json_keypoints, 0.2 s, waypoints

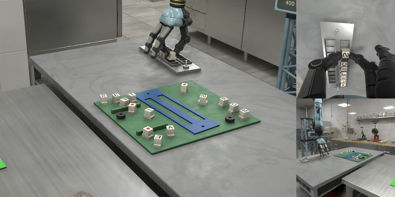R 461 -388 68, 10 -2 -99, 92 -37 10, 16, tips 0 -21 175, 30 95 176, 0 18 177, -30 95 176. Camera 1883 733 702, -68 -60 -42, -66 75 2
{"arm": {"points": [448.6, -386.0, 187.8, 443.9, -381.4, 66.6, 477.3, -394.7, 70.2], "thumb": [0.0, -21.0, 175.2], "index": [30.3, 95.0, 176.1], "middle": [0.0, 18.5, 177.3], "ring": [-30.3, 94.8, 176.3]}}

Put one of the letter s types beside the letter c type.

{"arm": {"points": [448.0, -386.8, 179.6, 450.3, -385.1, 59.2, 469.9, -392.9, 61.3], "thumb": [0.0, -7.2, 170.3], "index": [30.3, 94.6, 176.3], "middle": [0.0, -0.6, 169.3], "ring": [-30.3, 94.6, 176.4]}}
